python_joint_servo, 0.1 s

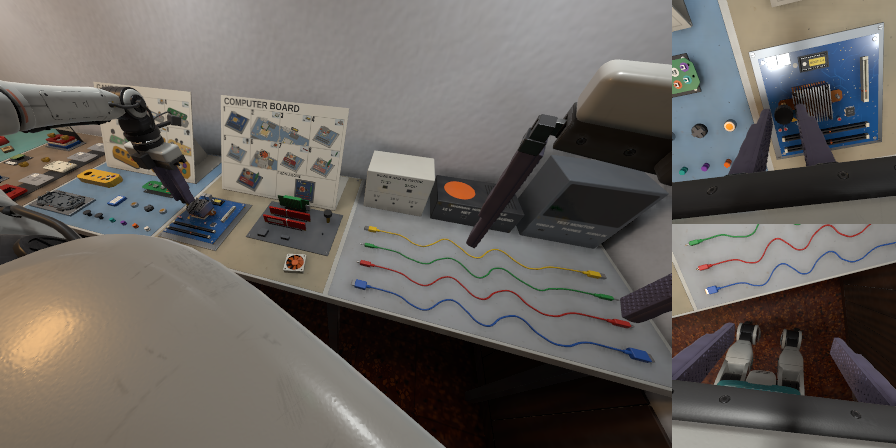R joints 122 21 -90 99 122 -97 80, 370 -46 297, 0 0 -100, 0 -100 0, 128. L joints 24 103 -50 67 -68 73 -16, 264 726 66, 0 0 -100, 32 -95 0, 32. Torso joints 352. Head 38 46. Camera 133 49 495, 54 42 -73, 61 -79 0
right.servo_j([2.135, 0.371, -1.563, 1.724, 2.126, -1.693, 1.391])
right.gripper.move(0.128)
left.servo_j([0.422, 1.803, -0.869, 1.165, -1.186, 1.273, -0.282])
left.gripper.move(0.032)
torso.move(0.352)
head.move(0.659, 0.811)

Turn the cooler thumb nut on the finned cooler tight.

left.servo_j([0.375, 1.810, -0.843, 1.160, -1.163, 1.261, 0.182])
head.move(0.657, 0.811)
